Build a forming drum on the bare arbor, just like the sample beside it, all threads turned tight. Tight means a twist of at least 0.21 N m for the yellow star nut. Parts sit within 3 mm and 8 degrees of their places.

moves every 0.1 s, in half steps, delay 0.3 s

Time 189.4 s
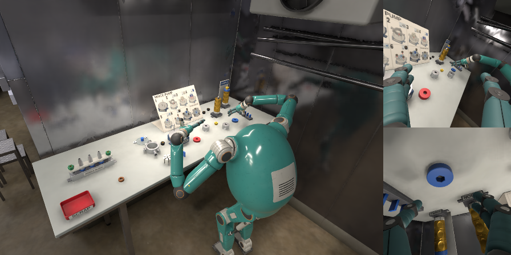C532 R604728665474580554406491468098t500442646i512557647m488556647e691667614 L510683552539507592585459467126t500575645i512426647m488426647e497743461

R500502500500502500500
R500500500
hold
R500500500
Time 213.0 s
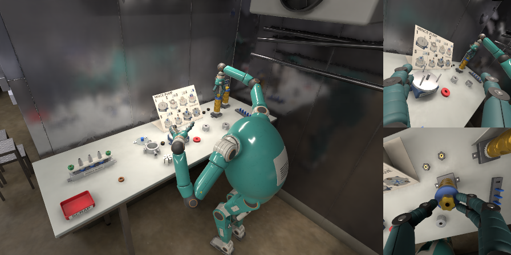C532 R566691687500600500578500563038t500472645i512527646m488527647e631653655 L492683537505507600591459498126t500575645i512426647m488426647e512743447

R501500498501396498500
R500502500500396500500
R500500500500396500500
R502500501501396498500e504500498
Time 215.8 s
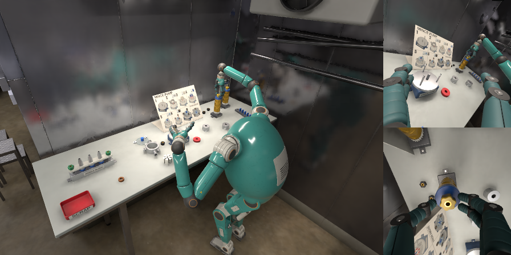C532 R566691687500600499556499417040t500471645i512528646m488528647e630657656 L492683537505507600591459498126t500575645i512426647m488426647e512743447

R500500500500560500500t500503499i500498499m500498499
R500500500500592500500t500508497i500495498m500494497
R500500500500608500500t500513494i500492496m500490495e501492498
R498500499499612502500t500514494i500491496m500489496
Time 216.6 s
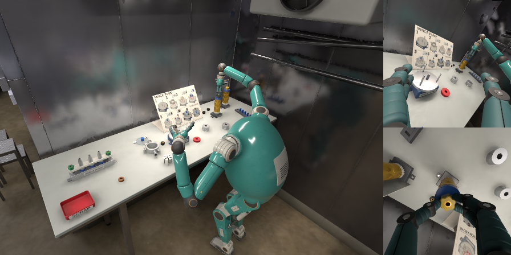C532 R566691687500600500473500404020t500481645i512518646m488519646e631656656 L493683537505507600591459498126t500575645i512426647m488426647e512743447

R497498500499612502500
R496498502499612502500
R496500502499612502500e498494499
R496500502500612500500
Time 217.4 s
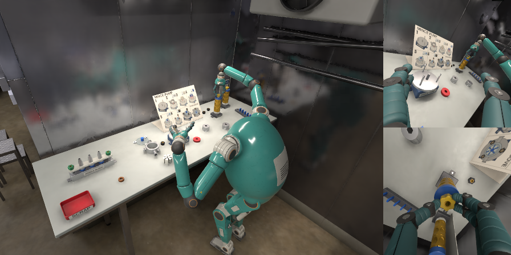C532 R567691687500600501411500545020t500480645i512517646m488518646e631655655 L493683537505507600591459498126t500575645i512426647m488426647e512743447

R498500503500612500500
R498500503500612500500
R498500503500612500500e500494497
R500500503500612500500
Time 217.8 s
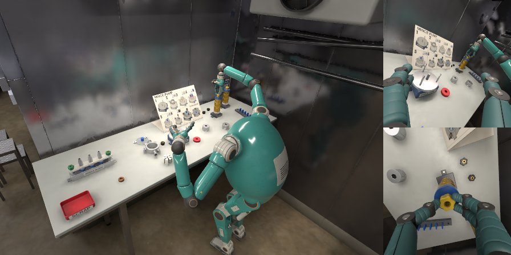C532 R566691687500600500464500593020t500480645i512517646m488518646e631654655 L493683537505507600591459498126t500575645i512426647m488426647e512743447

R500500503500612500500
R500500503499614502500
R499500502499612502500e502492497
R499500502500612500500
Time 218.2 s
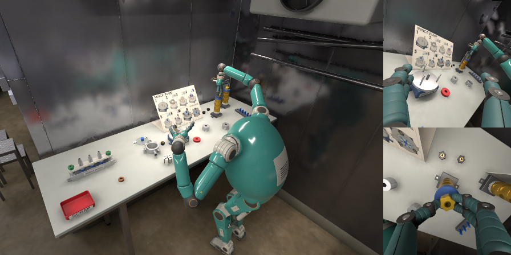C532 R566691687501600500553499585020t500480645i512516646m488518646e631653655 L492683537505507600591459498126t500575645i512426647m488426647e512743447

R499500502500612500500
R499500502500604500500
R500500500500566500500
R500500500500524500500
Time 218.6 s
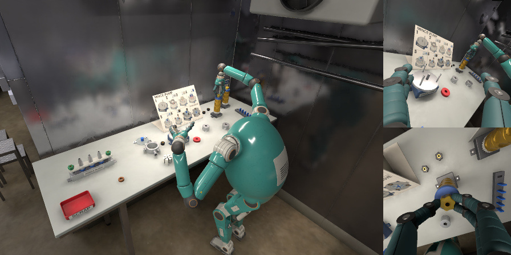C532 R566691687501600500599499517020t500481645i512517646m488518647e631652654 L493683537505507600591459498126t500575645i512426647m488426647e512743447

hold
hold
Rt500508497i500496498m500494498
R500500500500496500500t500501500i500499500m500499500
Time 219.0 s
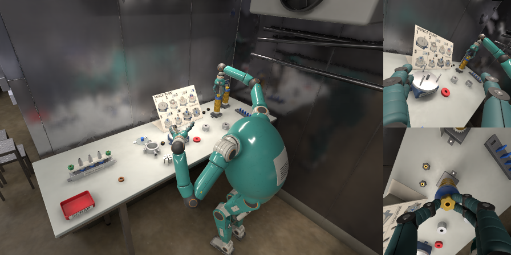C532 R566691687501600500597499478020t500481645i512517646m488518647e631652654 L493683537505507600591459498126t500575645i512426647m488426647e512743447

R500500500500488500500t500498500i500501500m500501500
R500500500500474500500t500497500i500502500m500503500
R500500500500440500500t500497500i500504500m500504500e501496498
R500500500500408500500t500492500i500509500m500508500
R500500500502394501500t500491500m500507500
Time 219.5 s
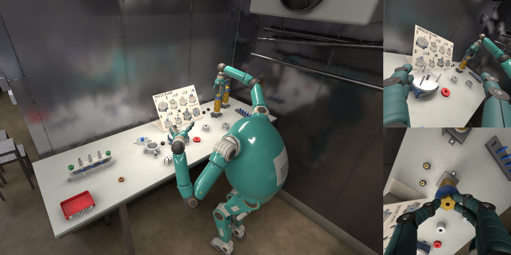C532 R566691687501600500599499484023t500479645i512518646m488520647e631652654 L492683537505507600591459498126t500575645i512426647m488426647e512743447

R500502500503390500500t500494500i500507500
R500500500501390498500t500498500
R500500500500390500500e500500500
R500500500500390500500t500501500
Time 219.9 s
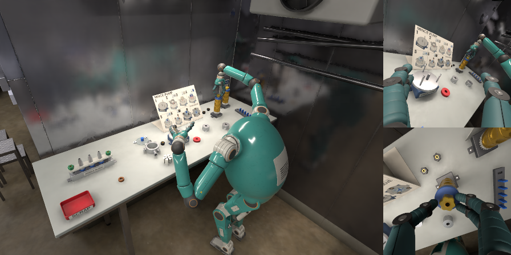C532 R566691687500600500587500549039t500471645i512526646m488527647e631653655 L492683537505507600591459498126t500575645i512426647m488426647e512743447

R500498500502390501500
R500500500501390498500
R502500501501390498500
R500500500500390500500e503502500
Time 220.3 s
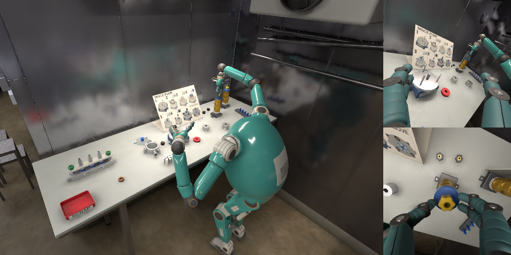C532 R566691687500600500524500597041t500470645i512528646m488528647e631654655 L492683537505507600591459498126t500575645i512426647m488426647e512743447

R500500500500390500500
R500500500502390501500
R500500500503390500500e503500500
R500500500501390498500
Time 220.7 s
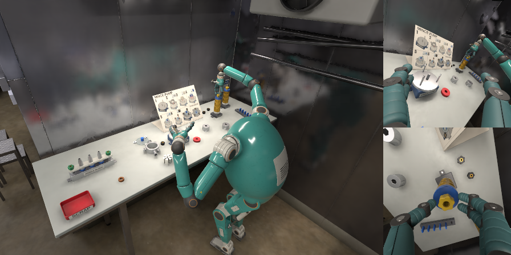C532 R566691687500600500445500583041t500470645i512529646m488528647e631655655 L492683537505507600591459498126t500575645i512426647m488426647e512743447

R500500500501390498500
R500500500500388500500
R500500500500390500500
R500500500501390498500e501500498
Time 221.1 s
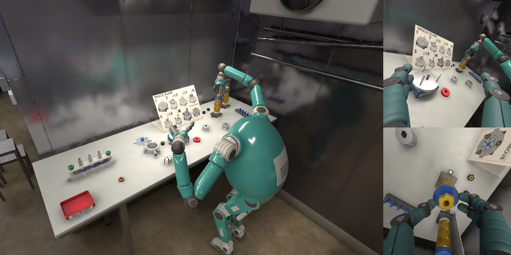C532 R566691687500600500401500516041t500470645i512529646m488528647e631655655 L492683537505507600591459498126t500575645i512426647m488426647e512743447

R500500500501390498500
R500498500500390500500
R500502500500390500500
R500500500502390501500e499502502
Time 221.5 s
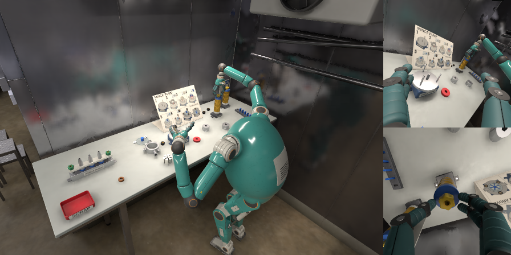C532 R566691687500600500421500439041t500470645i512529646m488528647e631656656 L493683537505507600591459498126t500575645i512426647m488426647e512743447

R500500500503390500500
R500500500503390500500
R500500500500396500500e497500500
R500500500500434500500
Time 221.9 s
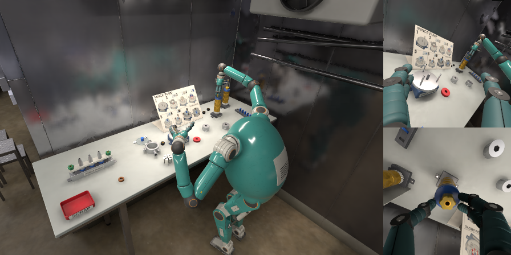C532 R566691687500600499491499400041t500470645i512529646m488528647e631657656 L492683537505507600591459498126t500575645i512426647m488426647e512743447

hold
hold
hold
R500500500500504500500t500508500i500492500m500491500
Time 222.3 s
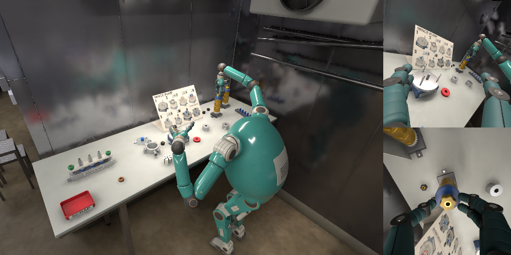C532 R566691687500600499549500413041t500470645i512529646m488528647e631657656 L492683537505507600591459498126t500575645i512426647m488426647e512743447

R500500500500508500500t500512500i500489500m500488500
R500500500500514500500t500512500i500489500m500487500
R500500500500526500500t500505500i500490500m500494500
R500500500500560500500t500499499i500495500m500499499
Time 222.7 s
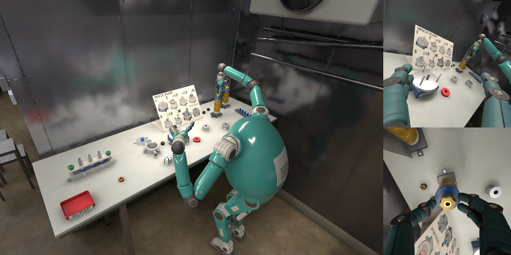C532 R566691687500600500547500412034t500474646i512525646m488525647e631657656 L492683537505507600591459498126t500575645i512426647m488426647e512743447

R500500500500592500500t500505498i500499499m500495498
R497500500499606502500t500512496i500496498m500490497e501494498
R497500500499610502500t500517494i500492496m500486495
R497500500499610502500t500516494i500490496m500485495
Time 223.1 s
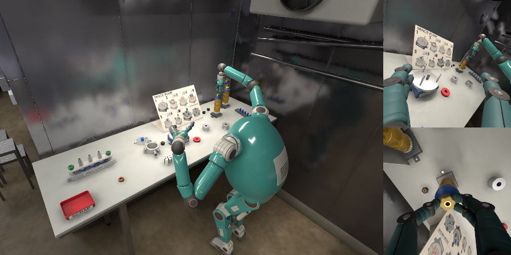C532 R567691687500600500516500401023t500478646i512517647m488519647e631657656 L493683537505507600591459498126t500575645i512426647m488426647e512743447

R497500500499610502500
R497500500499610502500i500491497e501494498
R496500502499610502500
R496500502499610502500
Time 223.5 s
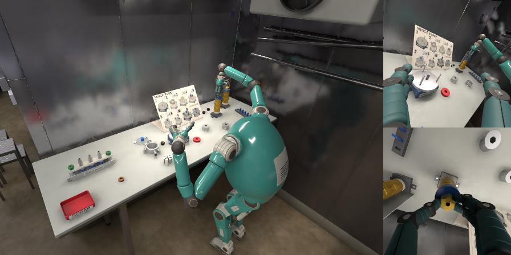C532 R567691687500600500439500421020t500481645i512517646m488518647e631657656 L493683537505507600591459498126t500575645i512426647m488426647e512743447

R496500502499610502500e498494499
R496500502499610502500
R498500503500610500500
R498500503499610502500
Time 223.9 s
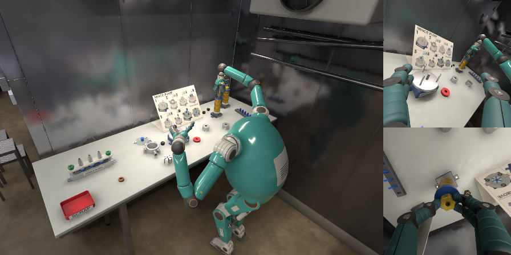C532 R567691687499600500400499490019t500481645i512517646m488518647e632655655 L493683537505507600591459498126t500575645i512426647m488426647e512743447

R498500503499610502500e502492497
R498500503499610502500
R498500503500610500500
R499500504500610500500
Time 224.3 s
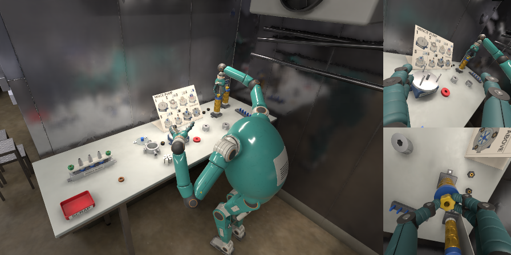C532 R566691687500600500418500558019t500480645i512516646m488518647e631655655 L493683537505507600591459498126t500575645i512426647m488426647e512743447

R499500504499612502500e498494499
R499500504499610502500
R500500503500610500500
R500500503500610500500
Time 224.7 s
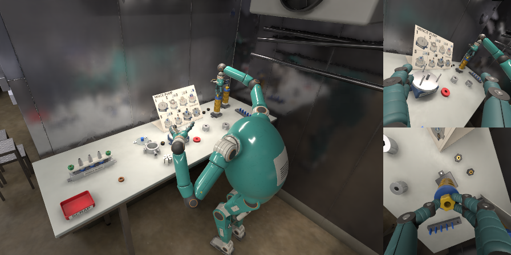C532 R566691687500600500497500600019t500480645i512516646m488518647e631654655 L492683537505507600591459498126t500575645i512426647m488426647e512743447

R500500503500610500500e498494499
R500500503499610502500
R499500502499610502500
R500500500500610500500e498494499
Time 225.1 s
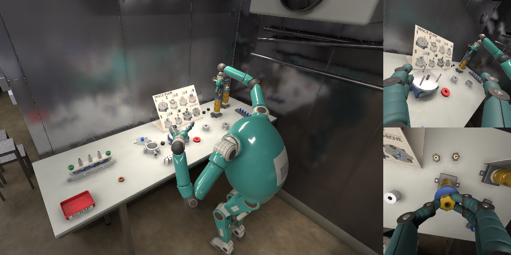C532 R566691687501600500571499571019t500481645i512516646m488518647e631653655 L492683537505507600591459498126t500575645i512426647m488426647e512743447

R500500500498602499500
R500500500499564502500
R500500500500524500500
hold
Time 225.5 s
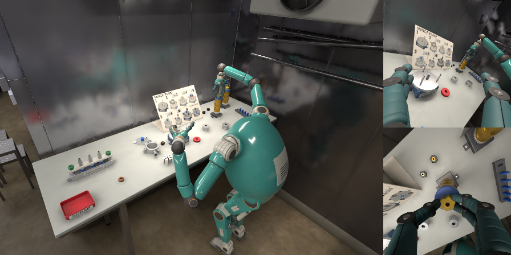C532 R566691687501600500600499497019t500481645i512516646m488518647e631652654 L493683537505507600591459498126t500575645i512426647m488426647e512743447

hold
R500500500500498500500t500512496i500494498m500489496
R500500500500494500500t500504499i500498499m500496499
R500500500500488500500t500499500i500501500m500501500
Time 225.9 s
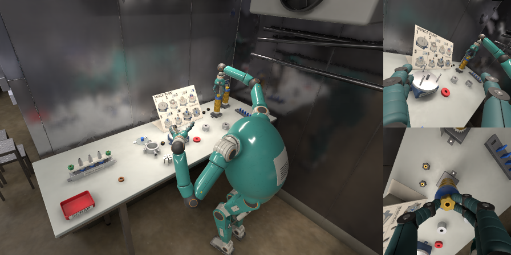C532 R566691687501600500598499478019t500481645i512516646m488518647e631652654 L492683537505507600591459498126t500575645i512426647m488426647e512743447

R500500500500476500500t500498500i500502500m500502500
R500502500502442501500t500497500i500503500m500503500
R500502500502408501500t500496500i500504500m500504500e503498500
R500500500501394498500t500491499i500509500m500509499
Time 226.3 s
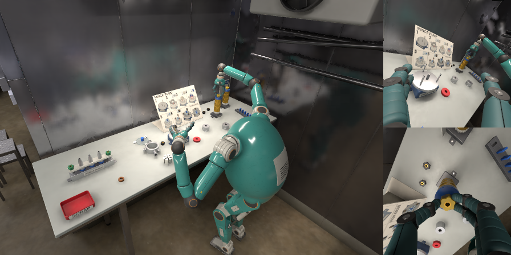C532 R566691687501600500599499485022t500479646i512518646m488519647e631652654 L492683537505507600591459498126t500575645i512426647m488426647e512743447

R500498500501392498500
R500500500500392500500t500496500
R500500500500390500500i500503500m500502500
R500500500502390501500e506500499
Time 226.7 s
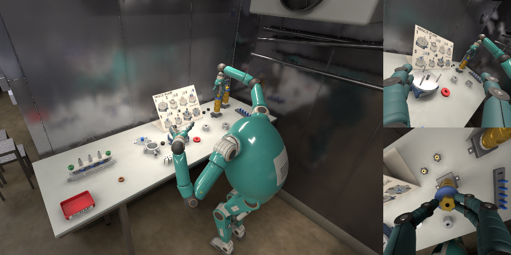C532 R566691687501600500592499540031t500474646i512522646m488523647e631652654 L492683537505507600591459498126t500575645i512426647m488426647e512743447

R500500500502392501500
R500500500501392498500
R500502500501392498500
R500500500501390498500
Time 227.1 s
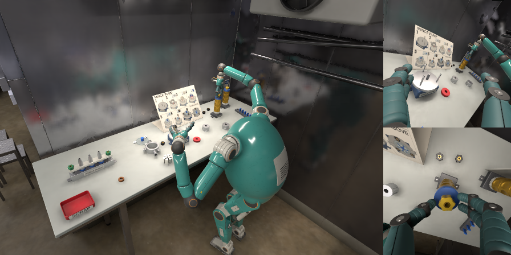C532 R566691687500600500524500597041t500470646i512528646m488529646e632654655 L493683537505507600591459498126t500575645i512426647m488426647e512743447

R500498500500392500500e504500498
R500500500500392500500
R500500500502392501500
R500502500501392498500
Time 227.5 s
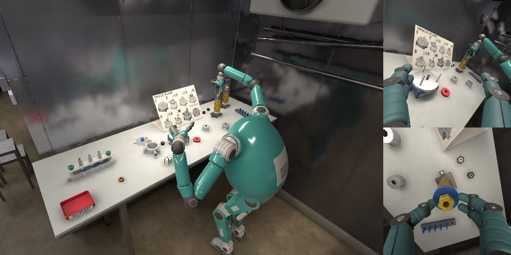C532 R566691687500600501455499589041t500470646i512528646m488529646e631655655 L492683537505507600591459498126t500575645i512426647m488426647e512743447

R500500500501390498500
R500500500500390500500e501498498
R500500500500392500500
R500498500502392501500
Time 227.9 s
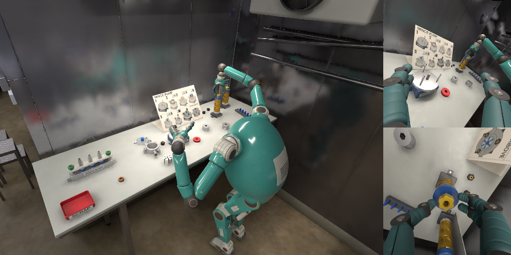C532 R566691687500600500402500519041t500470646i512528646m488529646e631656656 L493683537505507600591459498126t500575645i512426647m488426647e512743447

R500500500503392500500
R502500501501392498500
R500500500501392498500e497502500
R500500500500390500500
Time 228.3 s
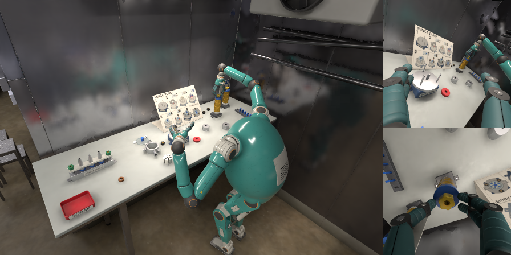C532 R566691687499600500419499442041t500470646i512528646m488529646e631656656 L492683537505507600591459498126t500575645i512426647m488426647e512743447

R500500500500390500500
R500500500502392501500e503500500
R498500499503398500500
R500500500501436498500
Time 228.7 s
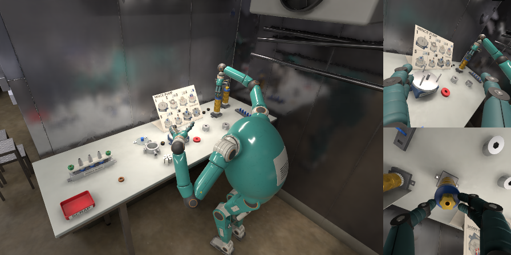C532 R566691687500600499486499401041t500470646i512528646m488529646e630657656 L492683537505507600591459498126t500575645i512426647m488426647e512743447

R500502500498476499500
hold
hold
R500502500502504501500t500504500i500497500m500496500
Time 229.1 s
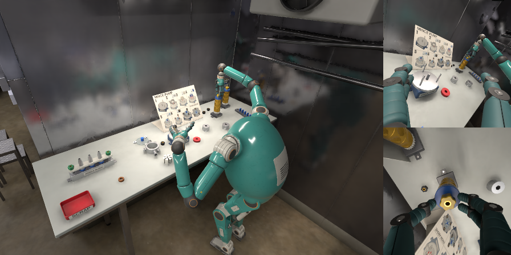C532 R566691687500600499543499410041t500470646i512528646m488529646e630657656 L492683537505507600591459498126t500575645i512426647m488426647e512743447

R500504500502508501500t500512500i500489500m500488500
R502502501500514500500t500512500m500488500
R502500501498526499500t500511500i500489500m500488500
R500500500500560500500t500502499i500499500m500499500
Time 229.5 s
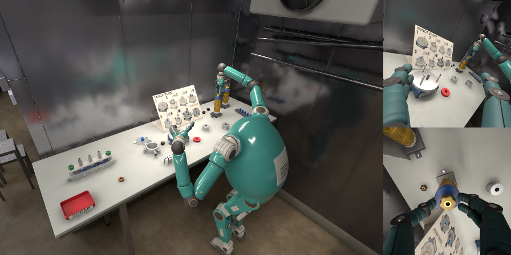C532 R566691687500600499543500410040t500471646i512528646m488528647e631657656 L492683537505507600591459498126t500575645i512426647m488426647e512743447

R500500500500592500500t500510495i500495497m500493496
R500502500499604502500t500515493i500492496m500489495e504492498
R497500500499608502500m500488495
R498498499500608500500t500517493i500488496m500485495
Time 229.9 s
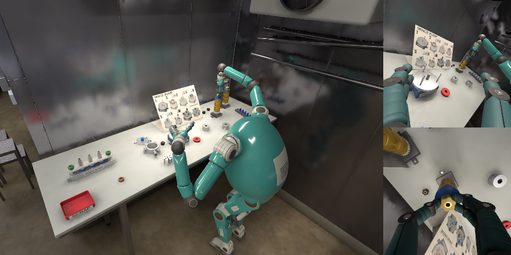C532 R567692687500600500510500400022t500480646i512518647m488520647e631657656 L493683537505507600591459498126t500575645i512426647m488426647e512743447

R497500500500608500500t500519492i500487496m500483494
R497500500499608502500t500521491i500485495m500481493
R496498502499610502500t500522490m500481493e500492497
R496500502499608502500
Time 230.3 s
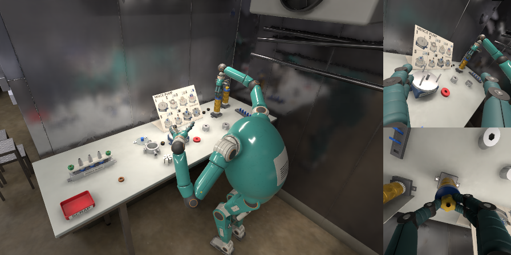C532 R567692687500600500443500418020t500482645i512518645m488519646e631657656 L493683537505507600591459498126t500575645i512426647m488426647e512743447

R498498503500610500500
R497500505499610502500
R497500505499610502500e500490497
R497500505500608500500
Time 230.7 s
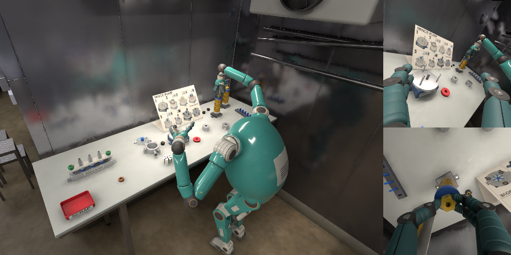C532 R567692687500600500400500494019t500482645i512516645m488518646e632656655 L493683537505507600591459498126t500575645i512426647m488426647e512743447

R498500506500610500500
R498500506502608501500
R499500504502608501500
R501500506500610500500
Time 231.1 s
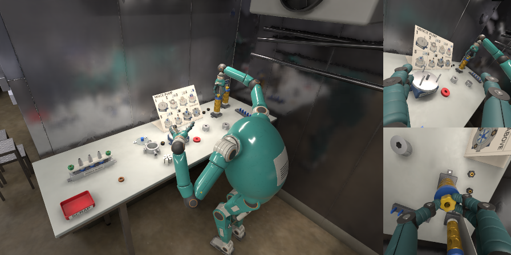C532 R566692687500600500427500568019t500481645i512516645m488518646e632655655 L493683537505507600591459498126t500575645i512426647m488426647e512743447

R501500506499610502500e498492499
R501500506499610502500
R501500506500610500500
R502500504500610500500
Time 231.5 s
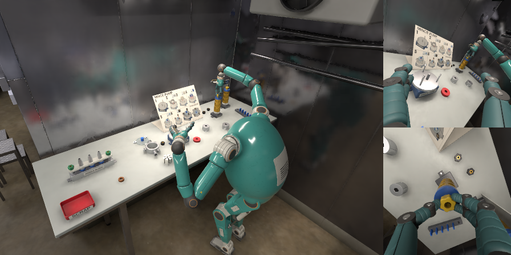C532 R566692687501600500499500600019t500481645i512516645m488518646e631654655 L492683537505507600591459498126t500575645i512426647m488426647e512743447

R502500504500608500500e502492497
R502500504500608500500
R503500502500610500500
R503500502499610502500
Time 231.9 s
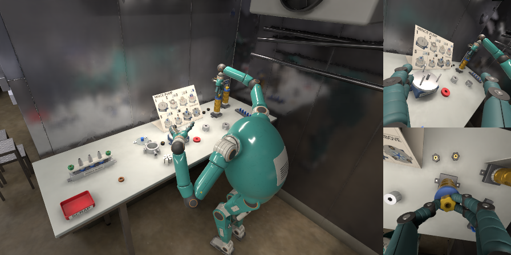C532 R566692687500600500572500570018t500481645i512516645m488518646e631653655 L492683537505507600591459498126t500575645i512426647m488426647e512743447

R502500501497602500500
R502500501498564499500
R502500501500524500500t500520491i500489496m500484494
Rt500516494i500492498m500487496
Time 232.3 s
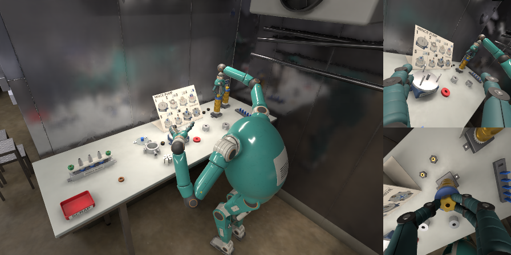C532 R566692687500600500600500497018t500481645i512516645m488518646e631653655 L492683537505507600591459498126t500575645i512426647m488426647e512743447

hold
Rt500512496i500494498m500490497
R500500500500498500500t500504499i500498499m500496499
R500498500500494500500t500499500i500501500m500501500
